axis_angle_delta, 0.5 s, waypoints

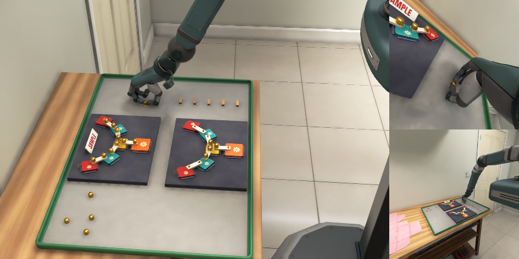R 695 -131 4, 0 0 -100, 97 -23 0, 3, tips 17 34 106, 18 60 108, 7 44 74. Base. Camera 429 1045 945, 8 -75 -66, -100 -10 -1

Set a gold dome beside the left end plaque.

position: -0.1 0.2 1.1; gripper: 0.3; thumb: 0.0 -0.1 -0.1; index: 0.0 -0.2 0.0; middle: 0.0 0.0 -0.3
base: 0.0 0.0 0.0
